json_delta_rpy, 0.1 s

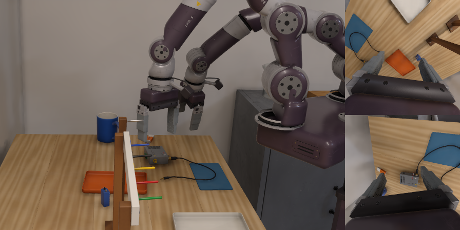R 453 136 152, 26 -15 -95, -92 27 -30, 94. L 281 427 216, 0 0 -100, 0 100 0, 94. Camera -565 1201 652, 68 -66 -32, -68 -73 6

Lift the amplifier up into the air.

{"right": {"position": {"x": 3.6, "y": 8.1, "z": -4.8}, "rotation": {"roll": -1.9, "pitch": 0.6, "yaw": 7.2}}}
